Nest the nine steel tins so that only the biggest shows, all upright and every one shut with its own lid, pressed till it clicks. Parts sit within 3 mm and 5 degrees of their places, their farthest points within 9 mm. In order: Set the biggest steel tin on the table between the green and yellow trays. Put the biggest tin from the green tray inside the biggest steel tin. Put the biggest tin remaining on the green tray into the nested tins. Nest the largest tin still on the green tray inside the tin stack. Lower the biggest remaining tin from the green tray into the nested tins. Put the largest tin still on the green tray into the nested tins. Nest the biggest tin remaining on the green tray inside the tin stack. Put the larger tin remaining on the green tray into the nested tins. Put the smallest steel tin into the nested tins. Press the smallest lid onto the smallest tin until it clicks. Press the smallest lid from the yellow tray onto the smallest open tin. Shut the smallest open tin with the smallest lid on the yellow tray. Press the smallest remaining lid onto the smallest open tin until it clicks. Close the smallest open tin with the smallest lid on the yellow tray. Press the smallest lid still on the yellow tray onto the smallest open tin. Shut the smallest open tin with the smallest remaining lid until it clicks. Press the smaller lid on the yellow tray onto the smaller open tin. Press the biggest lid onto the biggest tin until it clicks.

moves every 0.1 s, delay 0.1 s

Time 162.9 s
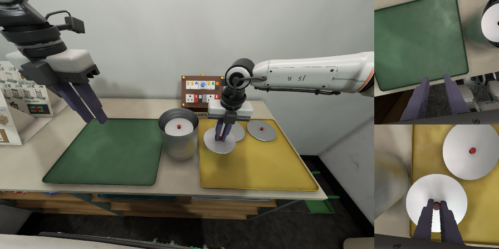C546 R530598327500600500599500490014e591516285 L433564314500600500599500490032e374513270 E506546

R492453502
R491457501
R486467502
R479479505
R468491508
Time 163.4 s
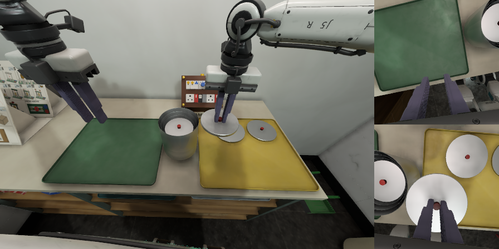C546 R524575328500600500599500490014e583508285 L433563314500600500599500490032e374513270 E506546

R458497509
R453500510
R452500511e453502509
R456502510e455501505
R462506508e461505503
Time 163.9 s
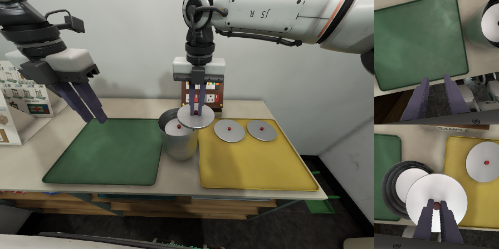C546 R503574333501600499599499490014e564509290 L433564314500600500599500490032e374513270 E506546

R473514506
R484522504
R493523502
R497518501
R499510500
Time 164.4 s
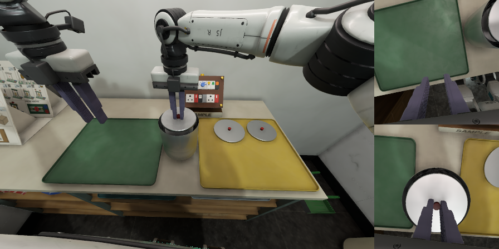C546 R490582336500600500599500490014e550514292 L433564314500600500599500490032e374513270 E506546

hold
hold
hold
R500504500
R500509500
R501511500
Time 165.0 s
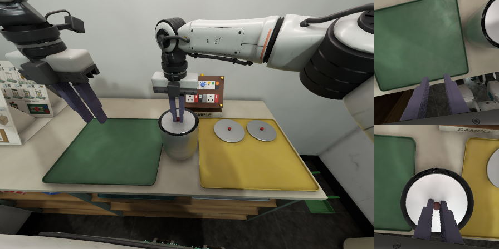C546 R489586336500600500600500490014e551516293 L433564314500600500599500490032e374513270 E506546

R501510501
R500509500
R499508500
R500505500
hold
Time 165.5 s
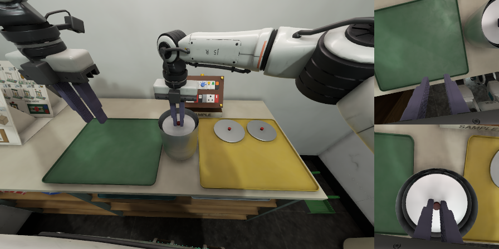C546 R489591336500600500599500490014e551518293 L433564314500600500599500490032e374513270 E506546

hold
hold
R500505500
R501510500
R502515500
R502519500
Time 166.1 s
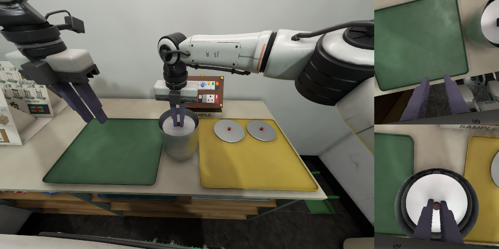C546 R489592336500600501599500490014e551518294 L433564314500600501599500490032e374513271 E506546

R502519500
R502518500
R501510500
R500502500499500499510
R500501500499500499508
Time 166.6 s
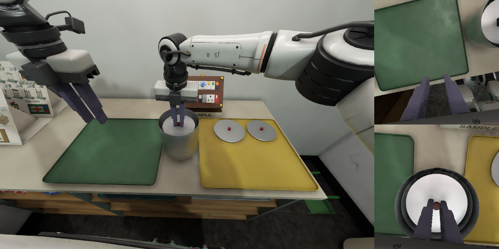C546 R489592336500600500599501490014e552519294 L433564314500600500599500490032e374513270 E506546

R500500500
hold
hold
hold
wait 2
R503492501
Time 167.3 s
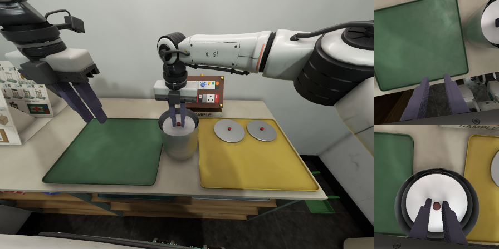C546 R489592336500600500599500490022e551518293 L433563314500600500599500490032e374513270 E506546

R508483502
R521478505
R533479507500500500510
R543485509
R548493510
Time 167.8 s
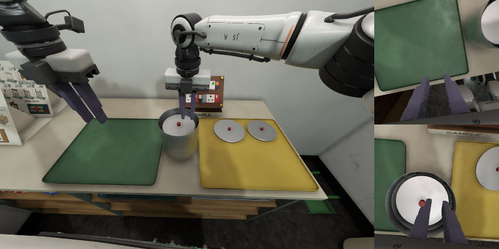C546 R503582339500600500599500490022e562514292 L433564314500600500599500490032e374513270 E506546

R550500510e536498495
R550507510e534501494
R549514510e532506494
R547519510e530510494
R547521511e527511494
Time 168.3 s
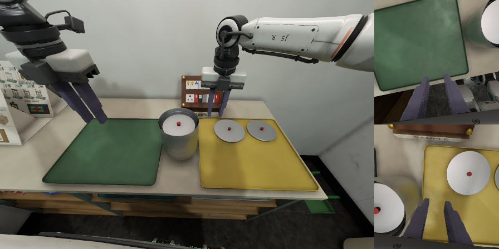C546 R530587344500600500599500490032e581516289 L433564314500600500599500490032e374513270 E506546

R547521510
R547521510
R547521510
R547521510
R546521510
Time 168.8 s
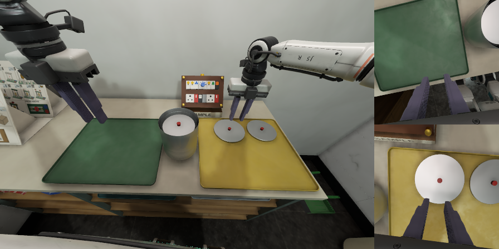C546 R556598350500600500599500490032e594523285 L433563314500600500599500490032e374513270 E506546

R546520510
R547520510
R547521510
R546521510
R544521510
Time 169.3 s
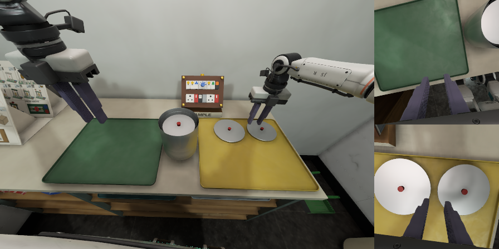C546 R580609355500600499599500490032e599530283 L433563314500600500599500490032e374513270 E506546

R540521509
R529519506
R516515504
R507508502
R502503501
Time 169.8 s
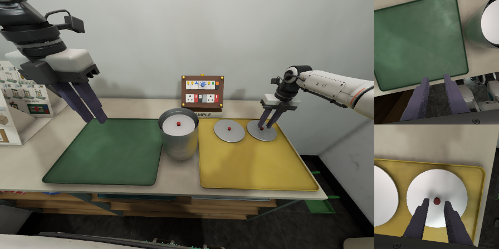C546 R596619358500600500599500490032e598538284 L433564314500600500599500490032e374513270 E506546

hold
hold
R499506501
R500512502
R500513501
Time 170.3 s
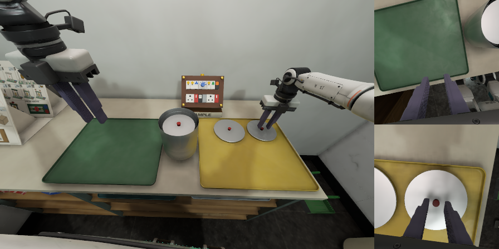C546 R596621358500600500599500490032e597540285 L433564314500600500599500490032e374513270 E506546

R499510501500500500468
R499506501
R500503500
hold
hold
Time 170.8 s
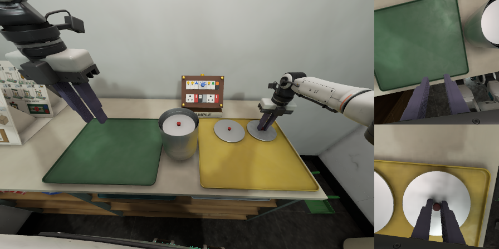C546 R596624359500600500599500490015e596541285 L433564314500600500599500490032e374513270 E506546

hold
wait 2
R500493499
R500482499
R496468500e505479497 Le500500500
R490461498
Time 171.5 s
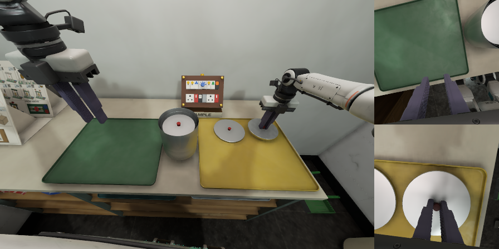C546 R595619358500600500599500490014e597539284 L433564314500600500599500490032e374513270 E506546

R479465495
R468473493
R459476491
R454477490
R453478489
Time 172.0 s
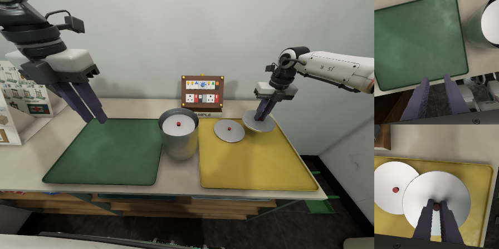C546 R579602355501600500599499490014e599528283 L433564314500600500599500490032e374513270 E506546

R453478490
R453478490
R452478490e483483505
R453478490
R453478489
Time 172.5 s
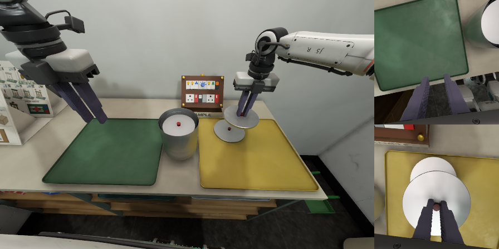C546 R551589349501600500599499490014e590518285 L433564314500600500599500490032e374513270 E506546

R453478489
R453479490
R452483490
R451486489
R450491489
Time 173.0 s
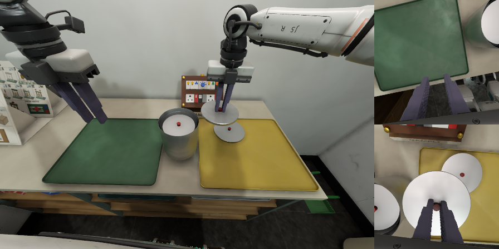C546 R527579344501600500599499490014e579513288 L433564314500600500599500490032e374513270 E506546

R449495489e465494505
R448497489e463495504
R450497490e463498502
R455500490
R463504492
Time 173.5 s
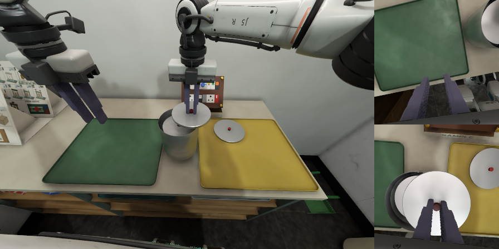C546 R499577338501600500599499490014e559511291 L433564314500600500599500490032e374513270 E506546

R475509495
R487513497
R495509499
R499503500
hold
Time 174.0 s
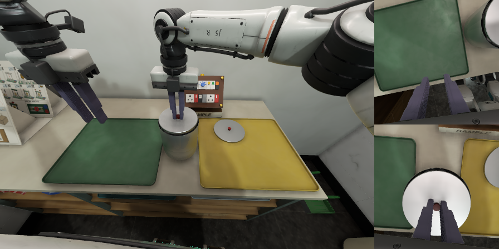C546 R489581336500600500599500490014e550513292 L433564314500600500599500490032e374513270 E506546

hold
R500504501
R500509501
R500511501
R500511500
R500510500
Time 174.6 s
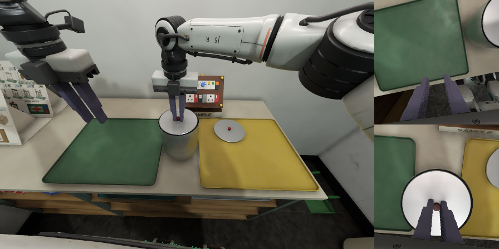C546 R489585336500600500599500490014e550515292 L433564314500600500599500490032e374513270 E506546

R500507500
R500504500
hold
hold
R500505500
R501510500
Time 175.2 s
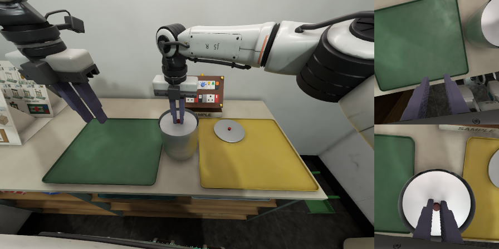C546 R489588336500600500599500490014e550516293 L433564314500600500599500490032e374513270 E506546

R502515500
R502520500
R502520500
R502518500
R501510500
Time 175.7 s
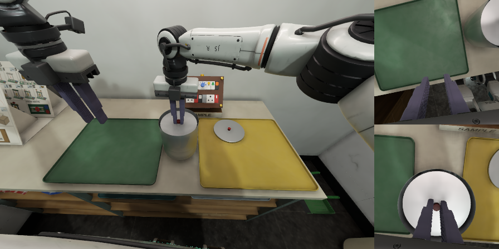C546 R489588337500600501599501490014e551517294 L433564314500600501599500490032e374513271 E506546

R500503500499500499510
R499501500499500500508
R499501500500500500500
hold
R500501500
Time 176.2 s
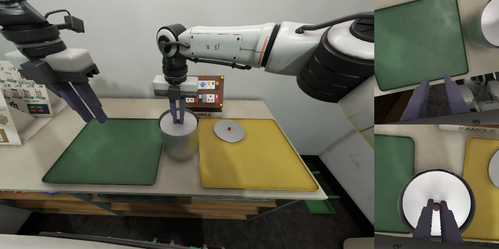C546 R489588336500600500599500490024e550517293 L433563314500600500599500490032e374513270 E506546

hold
hold
hold
R504493501
R510486503500500500510
R521485508
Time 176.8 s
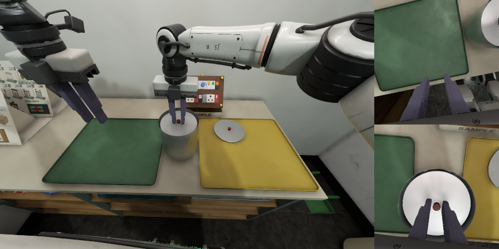C546 R490586336500600500599500490023e552515292 L433564314500600500599500490032e374513270 E506546

R533488512
R543492515e528494498
R547495516
R545502516
R542511515
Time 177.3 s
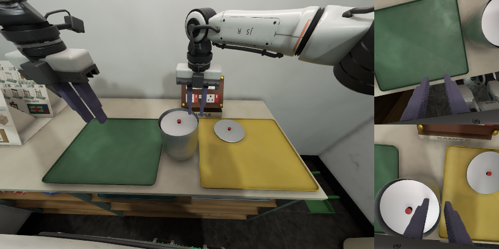C546 R511581344500600500599500490032e567514291 L433563314500600500599500490032e374513270 E506546

R539523514
R538532513
R537535513
R537535513
R537536513
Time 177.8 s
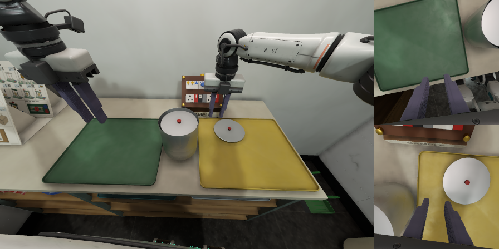C546 R530594350500600500599500490032e577521291 L433563314500600500599500490032e374513270 E506546

R537536513
R535535512
R531533511
R522527508
R512520504
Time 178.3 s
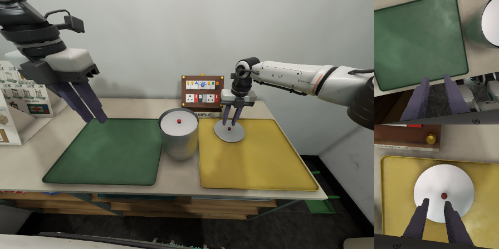C546 R550613357500600500599500490032e583532291 L433563314500600500599500490032e374513270 E506546

R505510502
hold
R500500501
hold
hold
R499506501
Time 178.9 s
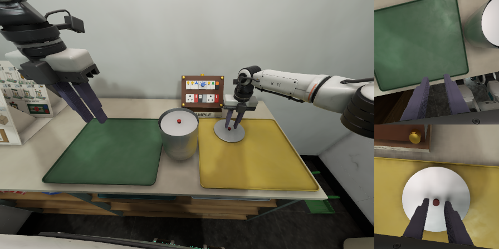C546 R553619358500600500599500490032e583536291 L433563314500600500599500490032e374513270 E506546

R499512501
R500513501e496504502
R500510501500500500468
R500506500
R500504500
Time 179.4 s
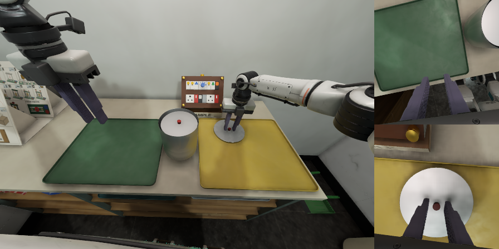C546 R553625359500600500599500490031e582539292 L433564314500600500599500490032e374513270 E506546

hold
hold
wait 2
R500493500
R499482499
R496466499
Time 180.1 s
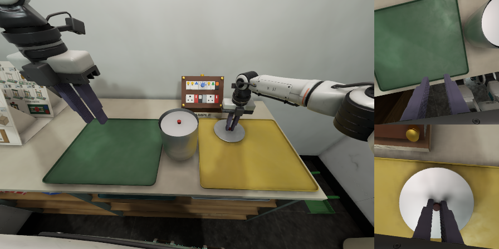C546 R553621359500600500599500490014e582537291 L433564314500600500599500490032e374513270 E506546

R491456496
R483454493
R475456491
R471457490
R471458489
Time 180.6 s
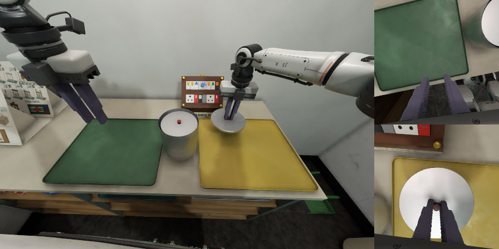C546 R543597355500600500599500490014e581524290 L433564314500600500599500490032e374513270 E506546

R471459489e486476498
R470461489
R470468489
R468478488
R462490486
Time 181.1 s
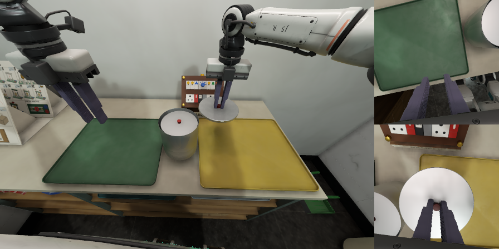C546 R526578349500600500599500490014e573513290 L433564314500600500599500490032e374513270 E506546

R455499484
R452503483
R452504482
R453504483
R456503484
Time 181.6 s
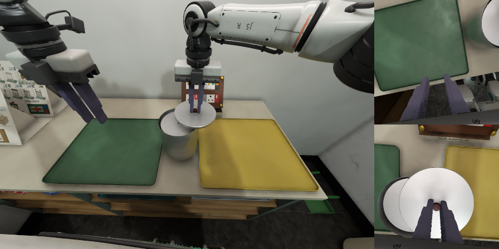C546 R503579340501600500599499490014e561512291 L433564314500600500599500490032e374513270 E506546

R466503488
R478502492e484498498
R490501496
hold
hold
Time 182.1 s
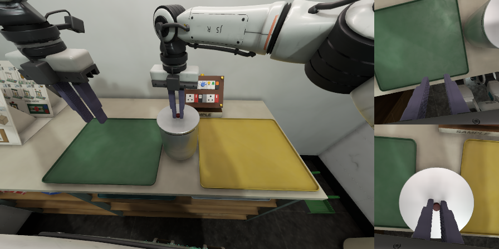C546 R489580336500600500599500490014e550512291 L433563314500600500599500490032e374513270 E506546

hold
R500503501
R500506501
R500506500
R500506500
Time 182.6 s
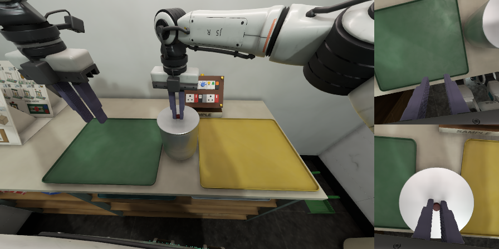C546 R489581336500600500599500490014e550513292 L433563314500600500599500490032e374513270 E506546

R500506500
R500505500
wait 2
R500500500
hold
R500501500
R501505500
R501511500
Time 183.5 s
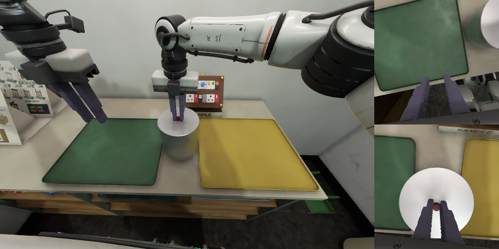C546 R489584336500600500599500490014e551514292 L433563314500600500599500490032e374513270 E506546

R502516500
R502520500
hold
R502518499
R501510500
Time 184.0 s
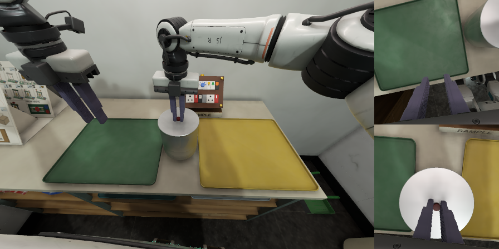C546 R489584337499600501599501490014e551515293 L433564314500600501599500490032e374513271 E506546

R500503500499500499510
R500501500499500499508
hold
hold
hold
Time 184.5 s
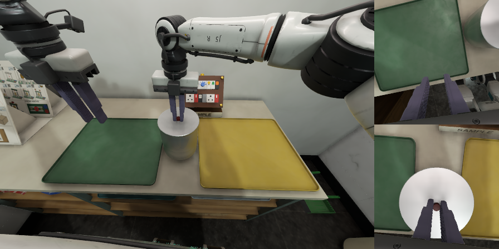C546 R489584336500600500599500490014e551514292 L433563314500600500599500490032e374513270 E506546

hold
hold
hold
R500493500 L500500500500500500540
R500483500500500500540 L500500500500500500540
R500473498500500500540 L500500500500500500540
